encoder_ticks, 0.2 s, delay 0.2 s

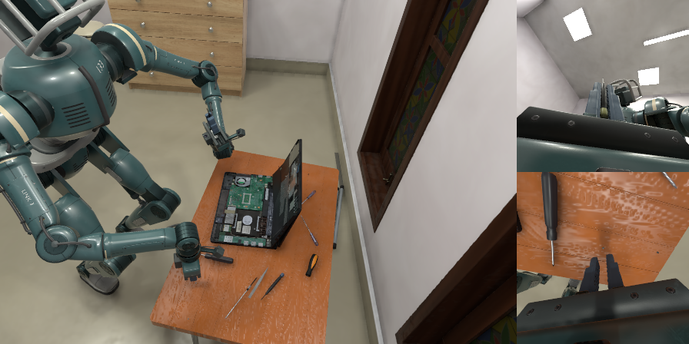R joints 49 22 -67 69 -126 81 3, 505 -139 56, 0 0 -100, 63 -77 -1, 14. L joints 44 51 -91 88 43 110 -109, 367 220 368, 0 -34 94, -81 55 20, 9. Torso joints 233. Base. Camera 879 -564 1069, -27 65 -71, 90 43 5
2608,2297,1283,2837,610,2975,2084,14,2548,2628,1015,3053,2542,3297,803,9,233,0,0,2048

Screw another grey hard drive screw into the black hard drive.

2586,2272,1270,2762,598,2913,2054,14,2548,2628,1015,3053,2541,3297,803,0,233,0,0,2048
